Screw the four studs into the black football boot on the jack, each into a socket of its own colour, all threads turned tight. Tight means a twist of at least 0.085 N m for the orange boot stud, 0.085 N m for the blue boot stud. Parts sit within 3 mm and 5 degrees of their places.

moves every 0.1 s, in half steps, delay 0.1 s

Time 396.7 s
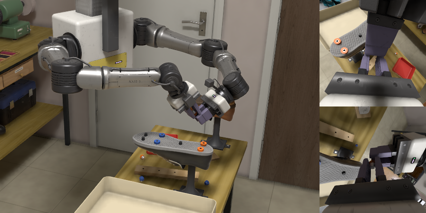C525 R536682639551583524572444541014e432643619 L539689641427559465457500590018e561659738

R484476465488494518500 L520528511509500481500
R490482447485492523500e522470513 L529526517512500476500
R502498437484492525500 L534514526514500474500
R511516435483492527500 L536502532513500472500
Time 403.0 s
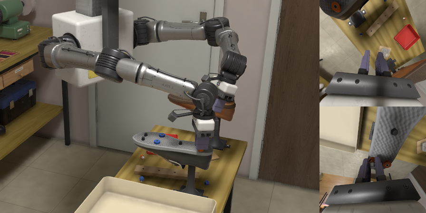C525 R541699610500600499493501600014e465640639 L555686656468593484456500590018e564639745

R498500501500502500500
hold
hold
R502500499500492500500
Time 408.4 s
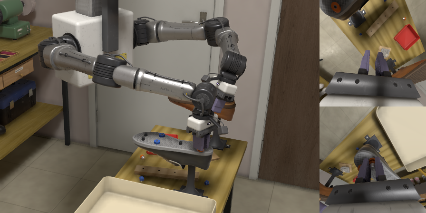C525 R540699610500600499416499446014e464644637 L555687656468593484456500590018e564639745

R502500499499612498500e503492503
R502500499499612498500
R502500499499610498500
R502500499499610498500
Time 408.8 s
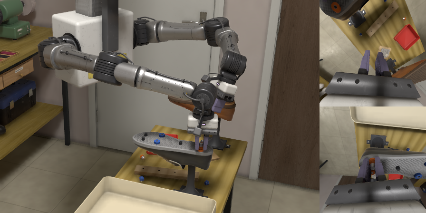C525 R540699610500600499403500526014e464643638 L555686656468593484456500590018e564639745

R502500499499610498500e501492504
R500500500499610498500
R500500500499608498500
R500500500499590498500e501490502
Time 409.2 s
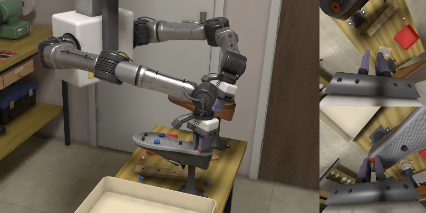C525 R540699610499600499454500589014e465642638 L555686656468593484456500590018e564639745

R500498500499568498510
R500498500499538498509
hold
hold
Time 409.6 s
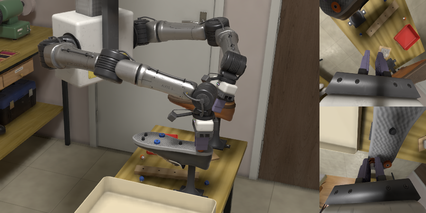C525 R540699610500600500494500600014e465641639 L555687656468593484456500590018e564639745

R500500500
hold
R500500500500492500500
R500500500500454500500
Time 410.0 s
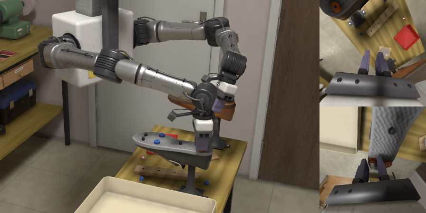C525 R540699610500600499493501600023e465641639 L555687656468593484456500590018e564639745

R500500500499412502500
R500500500499392502500e500504500
R502500499500390500500
R502500499500390500500
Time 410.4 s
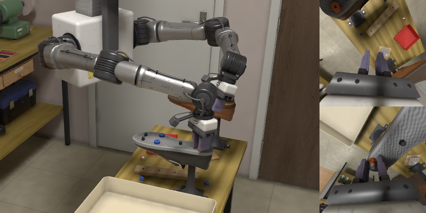C525 R541699610500600499435501576023e464642638 L555686656468593484456500590018e564639745

R499502498500390500500e497504497
R498500501500390500500
R500498500498390501500
R500500500499390502500
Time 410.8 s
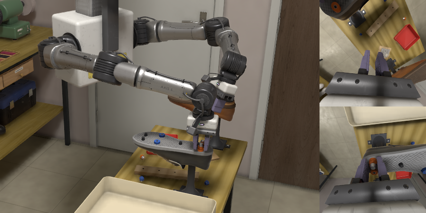C525 R541699610501600499401501513023e464643637 L555686656468593484456500590018e564639745

R500502500501388502500e498506501
R500500500500388500500
R502498499498390501500
R500500500498390501500e499502498
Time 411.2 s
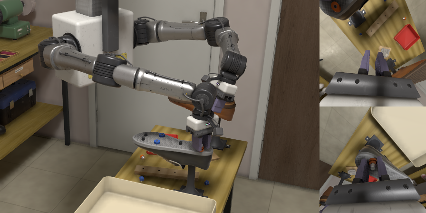C525 R541699610501600499431500427023e463645636 L555687656468593484456500590018e564639745

R501502502501390502500
R500500500501390502500
R500500500500390500500
R500500500500390500500e496502499
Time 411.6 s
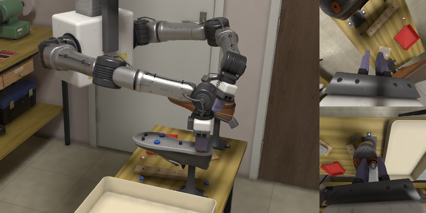C525 R541699610501600499497499400023e463646636 L555687656468593484456500590018e564639745

R500500500498388501500
R500498500498388501500
R500500500500390500500e500502500
R499500498501390502500
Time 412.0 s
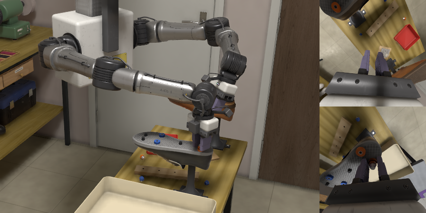C525 R541699610501600500579499438023e463647636 L555686656468593484456500590018e564639745

R500500500498390501500
R501502502498388501500
R500502500500392500500e502500501
R500500500500412500500
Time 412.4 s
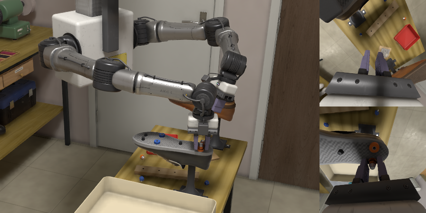C525 R541699610500600500599500517023e463648636 L555687656468593484456500590018e564639745

R500498500498436501476
R500500500500464500500
R500500500500486500500
R500500500500496500500
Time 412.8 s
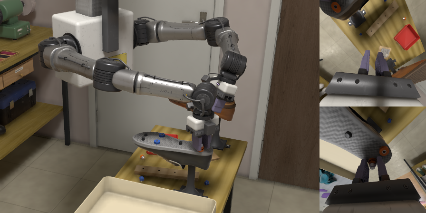C525 R541699610500600500584500554019e463648636 L555687656468593484456500590018e564639745

hold
hold
hold
hold
R500500500500546500500
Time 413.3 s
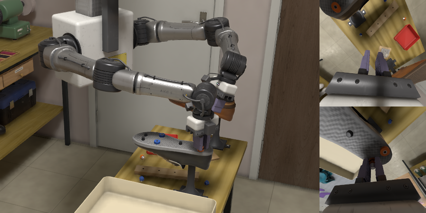C525 R540699610500600500583500555014e463648636 L555687656468593484456500590018e564639745

R500500500500594500500
R502500499502610499500e501492504
R502500499502610499500
R502500499499610498500
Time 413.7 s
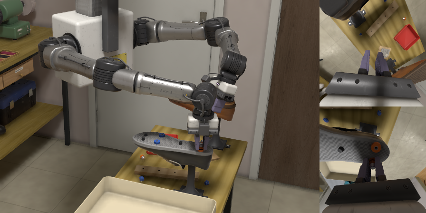C525 R540699610500600500599500483014e463647636 L554687656468593484456500590018e564639745

R502500499499610498500
R502500499499612498500e500494500
R502500499499612498500
R502500499501610498500
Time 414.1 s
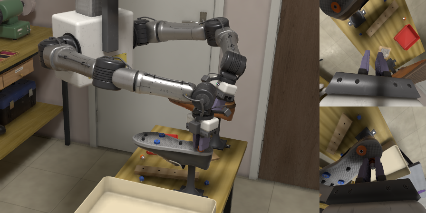C525 R540699610500600499553499415014e463647636 L554687656468593484456500590018e564639745

R502500499501610498500e498492501
R502500499499612498500
R502500499499610498500
R502500499499610498500
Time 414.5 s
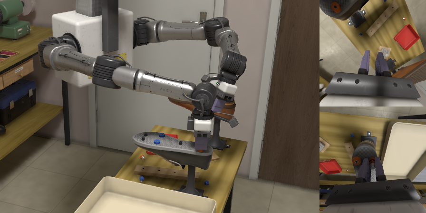C525 R540699610501600499474499404014e463646636 L555687656468593484456500590018e564639745

R502500499499610498500e501488504
R502500499501612498500
R502500499499612498500
R502500499499610498500
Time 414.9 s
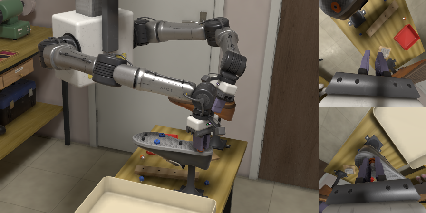C525 R540699610500600499411499455014e464644637 L555687656468593484456500590018e564639745

R502500499499610498500e501492504
R502500499499612498500
R502500499499612498500
R502500499499610498500e499492504
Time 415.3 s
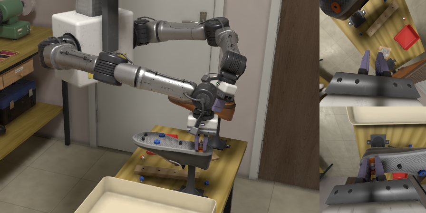C525 R540699610499600499407500536014e464643638 L554687656468593484456500590018e564639745

R502500499499610498500
R500500500499610498500
R500500500499608498500e501490502
R500500500499590498500
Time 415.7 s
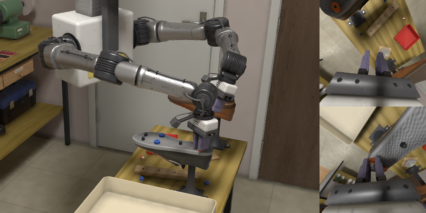C525 R540699610499600499463500593014e465642639 L555686656468593484456500590018e564639745

R502500499499566498510
R502498499499536498509
hold
hold
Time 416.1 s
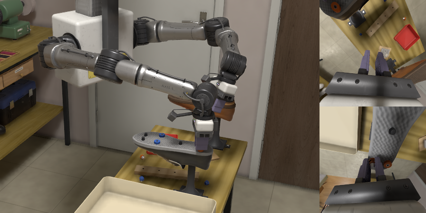C525 R540699610499600499494501600014e465641639 L555687656468593484456500590018e564639745

R500498500500500500500
hold
hold
R500502500
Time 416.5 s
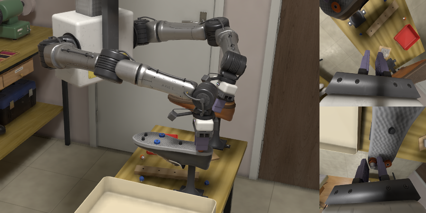C525 R541699610499600499494501600023e465641639 L555686656468593484456500590018e564639745

R500502500500492500500
R500500500500454500500
R500500500500412500500e497502497
R500500500500392500500
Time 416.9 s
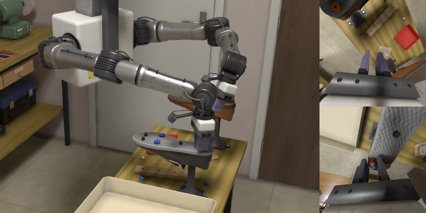C525 R541699610500600499461501592023e465642638 L555686656468593484456500590018e564639745

R500500500500390500500
R500500500498390501500e497502497
R499500498498390501500
R500500500501390502500
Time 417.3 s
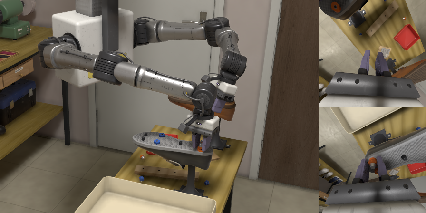C525 R541699610500600498406501533023e464643637 L555687656468593484456500590018e564639745

R500500500501390502500
R500500500500390500500e497502497
R500500500500388500500
R500500500498388501500
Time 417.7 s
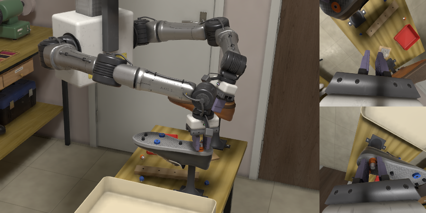C525 R541699610501600499412500452023e463644637 L555686656468593484456500590018e564639745

R500502500498390501500e501502498
R500500500501390502500
R502498499501390502500
R500500500500390500500
